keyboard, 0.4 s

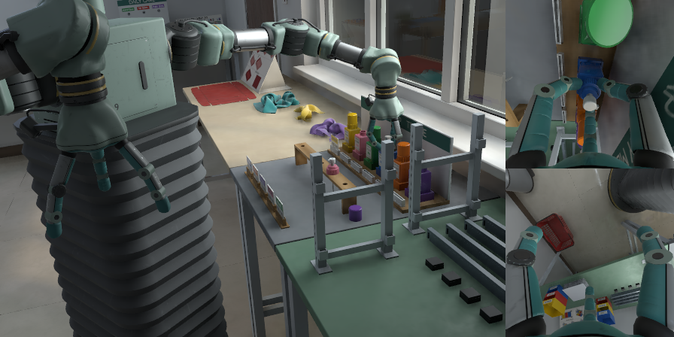R -231 287 631, 0 100 0, 65 0 76, 142, tips 0 -82 147, 71 41 147, -71 41 147. L 353 522 1398, 5 100 1, 63 -4 77, 29, tips 0 21 146, 19 -10 146, -21 -11 146. Base. Camera 620, -3 37 93, 100 9 0

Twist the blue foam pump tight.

L> a1 s1 i3 e42 x15
